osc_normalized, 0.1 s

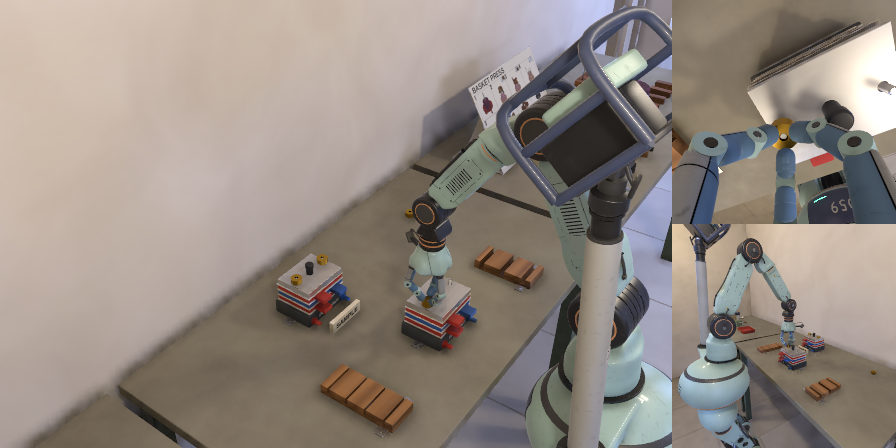R 386 -7 129, 1 0 -100, -83 -56 -1, 15, tips 0 -14 145, 14 5 145, -13 10 145. Base. Camera -297 1160 1269, 52 -64 -57, -78 -62 -2

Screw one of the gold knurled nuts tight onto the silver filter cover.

[0.000, 0.000, 0.000, 0.001, 0.000, -0.177, 1.00, 0.000, 0.000, 0.000, 0.000, 0.000, 0.000, 0.000, 0.000, 0.000, 0.000, 0.000, 0.000]
